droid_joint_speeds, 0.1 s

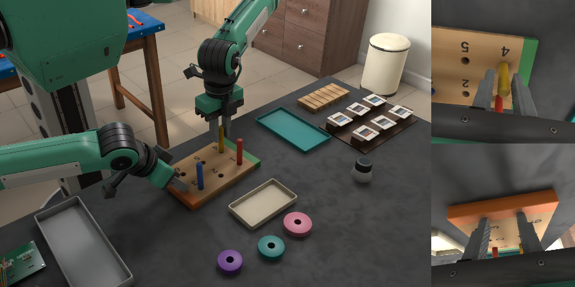R joints 73 40 -85 104 -88 55 151, 567 -48 835, 3 58 -81, -100 5 0, 36. L joints 96 33 -102 106 92 -80 65, 551 113 876, 0 0 -100, 11 99 0, 23. Torso joints 559. Camera 1118 -447 1464, -57 55 -61, 71 71 -3

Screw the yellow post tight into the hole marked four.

[-0.01, 0.02, 0.00, 0.01, -0.01, -0.01, -0.01, 0.68, -0.03, 0.01, 0.04, -0.01, -0.02, -0.03, 1.95, 0.79, 0.001]
